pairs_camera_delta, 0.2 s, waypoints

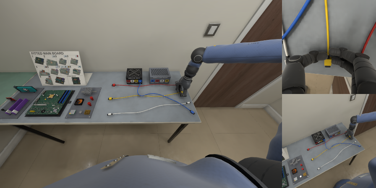R 346 -9 844, 0 61 79, -11 -79 61, 5, tips 0 -15 156, 15 9 157, -15 16 159. Base. Camera 1448, 0 -63 -77

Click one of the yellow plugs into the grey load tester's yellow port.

position x=+0 y=-1 z=-1 rotation rx=-0.1 ry=-0.2 rz=-0.1 grip=-5 thumb thumb_x=+0 thumb_y=+6 thumb_z=-3 index index_x=+0 index_y=-1 index_z=+0 middle middle_x=+0 middle_y=-9 middle_z=-3 | base forward=+0 left=+0 turn_left=+0.0
